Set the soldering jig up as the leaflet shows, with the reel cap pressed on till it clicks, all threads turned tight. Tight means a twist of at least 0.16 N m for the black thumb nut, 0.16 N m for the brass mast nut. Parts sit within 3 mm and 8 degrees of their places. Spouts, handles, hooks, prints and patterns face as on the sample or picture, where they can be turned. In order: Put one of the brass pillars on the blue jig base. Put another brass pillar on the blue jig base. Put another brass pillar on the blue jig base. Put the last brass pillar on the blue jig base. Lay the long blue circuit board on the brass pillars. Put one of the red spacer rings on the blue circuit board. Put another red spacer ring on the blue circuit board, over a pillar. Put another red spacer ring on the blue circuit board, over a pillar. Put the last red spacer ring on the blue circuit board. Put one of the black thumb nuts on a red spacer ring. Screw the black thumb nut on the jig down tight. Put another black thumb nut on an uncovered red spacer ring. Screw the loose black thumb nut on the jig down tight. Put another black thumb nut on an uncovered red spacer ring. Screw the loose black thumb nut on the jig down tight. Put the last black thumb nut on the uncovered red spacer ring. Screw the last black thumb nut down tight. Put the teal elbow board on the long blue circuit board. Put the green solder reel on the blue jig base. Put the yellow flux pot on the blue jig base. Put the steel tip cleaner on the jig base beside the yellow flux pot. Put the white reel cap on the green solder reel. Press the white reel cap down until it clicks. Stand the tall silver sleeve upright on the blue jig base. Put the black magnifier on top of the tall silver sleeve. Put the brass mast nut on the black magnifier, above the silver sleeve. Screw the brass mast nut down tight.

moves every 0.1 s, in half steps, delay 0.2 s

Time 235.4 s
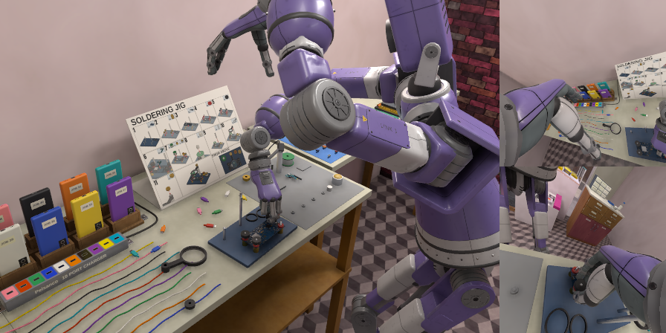C531 R521704523500600500533499406023t515525624i524562626m506563626r490540566e556630594 L499582489500600500598500482096t515512623i521394624m504394625r487393622e530578423

R500500502t502524492i498488496r500500497
Rt502524492i498487496m499487495r500500497
Ri498486496
R500500500500508500500r500500497
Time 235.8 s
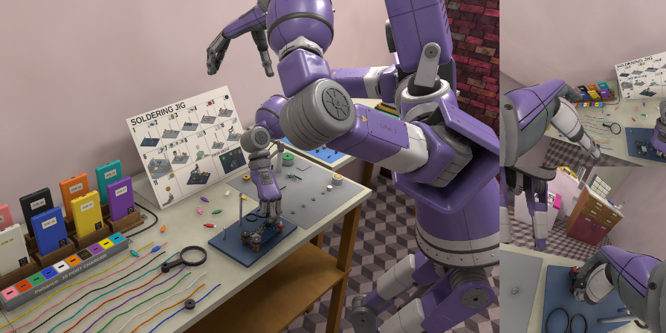C531 R521704524500600500533500406017t516530623i524561625m505562624r490540562e557630595 L498582489500600500598500482096t515512623i521394624m504394625r487393622e530578423

R500500500500518500500t501522492i497487495m500489495r500501497
R502500500502536500500t501516495i497491497m501493497e514486520
R500500500502552500500r500501498
R500500500500562500500r500501498
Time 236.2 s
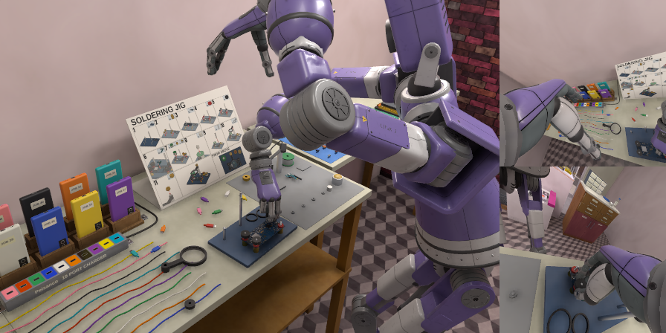C531 R521704524500600500525500403016t515530624i524561625m505561625r490541559e558630596 L499582489500600500598500482096t515512623i521394624m504394625r487393622e530578423

R498500501500564500500t504517494i498490496m500490496
R498500501500564500500t506520493i498489496m499489495r500501499e512470519
R500502502500564500500t506517495i498490497m499490496r500501499
R500500500500562500500t507520493i498489496m499489495
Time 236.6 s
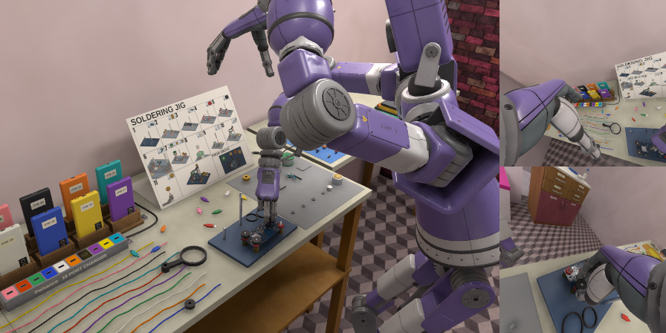C531 R521704524500600501482501402017t512530623i524561625m507562625r490542556e562626601 L499582489500600500598500482096t515512623i521394624m504394625r487393622e530578423

R500500500500564500500t507523492i497488495m500488494
R498500500500564500500t508524491i497488495m500487494
R498500501500564500500t510524491
R497500503500554502500t512524491m499486494
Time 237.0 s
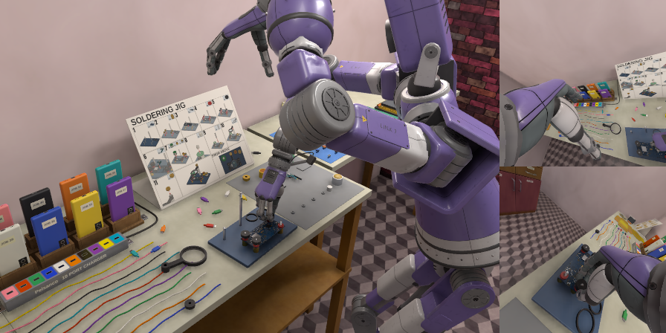C531 R521704523501600500442501419016t510530623i524559625m506562625r490543556e565626604 L498582489500600500598500482096t515512623i521394624m504394625r487393622e530578423

R497500503500538502500
R497498503500526502500
R500500500500522500500t513524491i497487495
R500500498500522500500
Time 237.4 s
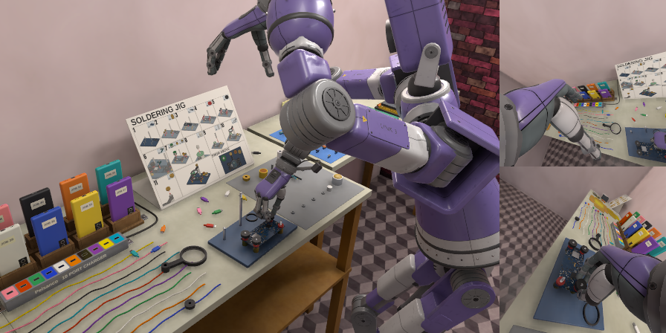C531 R520704524500600500419500442015t511531623i524561625m507561624r490543556e570635605 L499582488500600500598500482096t515512623i521394624m504394625r487393622e530578423

R500500498500522500500
R500500500500500500500t514524491i497486495
hold
R500500500500494500500t515525491
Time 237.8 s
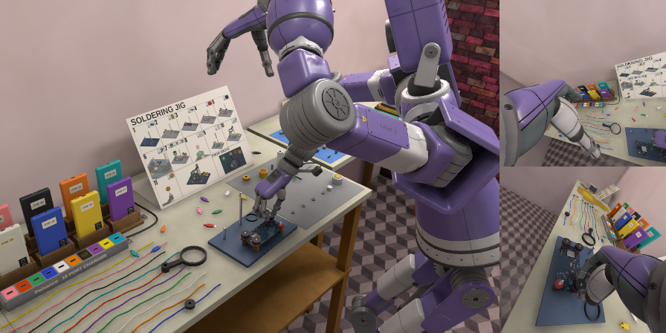C531 R520704524500600500412500452015t510531623i524560625m507561624r490543556e571639604 L499582489500600500598500482096t515512623i521394624m504394625r487393622e530578423

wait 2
Rt513523491i497487495m499490495
Rt507511497i499494498m499495498
Rt500499500i500501500m500501500
Rt500499500
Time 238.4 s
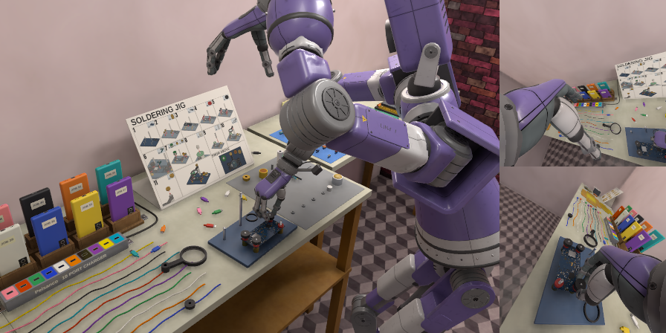C531 R520704524500600500414500449016t511530623i524561625m507561624r490543556e571638604 L498582489500600500598500482096t515512623i521394624m504394625r487393622e530578423

Rt501498500i500502500m500502500
Rt501498500i500502500m500502500
Rt501497500i500504500m500504500
Rt503492500i500509500m500509500r500498504
Rt503494501r500497506
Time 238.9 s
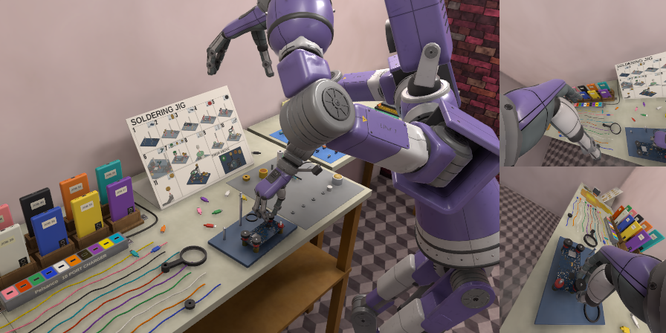C531 R520704524500600500414500449022t511527623i524564625m507564625r490543556e571638604 L499582489500600500598500482096t515512623i521394624m504394625r487393622e530578423

Rt503496501m500506501r500497507
Ri499502500r500499506
Rt501500500r500500504
R500498500r500501503
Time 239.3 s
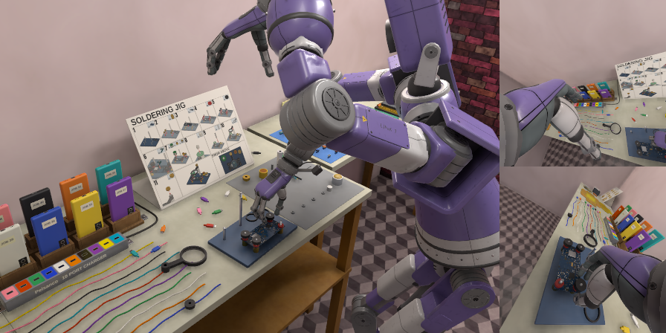C531 R520704524500600500414500450036t513521624i524572625m507572625r490540561e571638604 L499582489500600500598500482096t515512623i521394624m504394625r487393622e530578423

R500486500t501500500
R499470498500498500500
R483460486500488500500
R462460468500478500500
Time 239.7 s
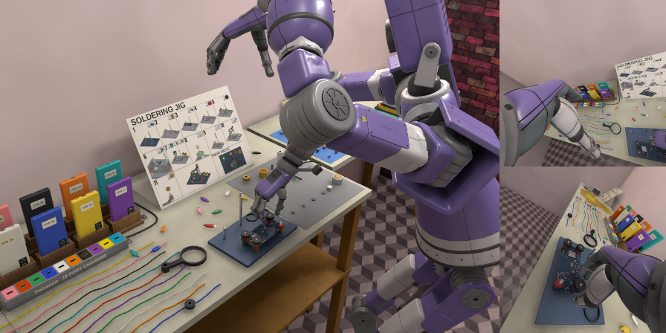C531 R520703524500600500414500450037t514521624i523572625m507573626r490540566e571638604 L498582489500600500598500482096t515512623i521394624m504394625r487393622e530578423

R445466454500470498500
R438474448500466498500e435460456
R436480450500464500500
R435484452500466500500
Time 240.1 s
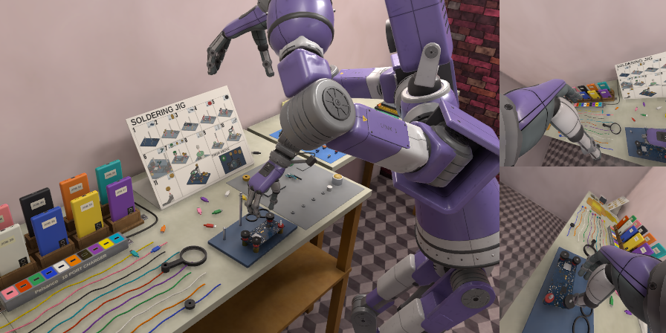C531 R514696518500600500421500438037t515521624i523572625m507573626r490540566e564632601 L499582489500600500598500482096t515512623i521394624m504394625r487393622e530578423

R448492461500472500500
R460500470500480502500
R477504484500488502500
hold
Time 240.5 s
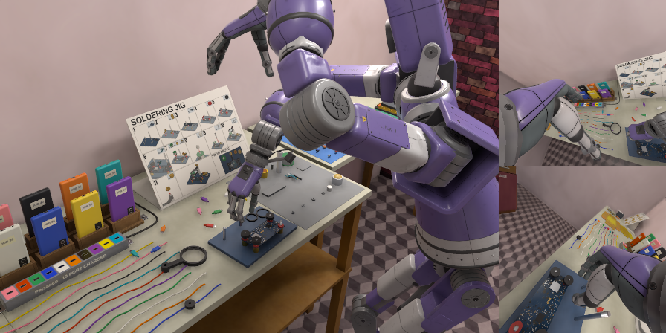C531 R501693509501600501438501422037t515521624i523572625m507573626r490541566e552626590 L498582489500600500598500482096t515512623i521394624m504394625r487393622e530578423

hold
hold
hold
hold
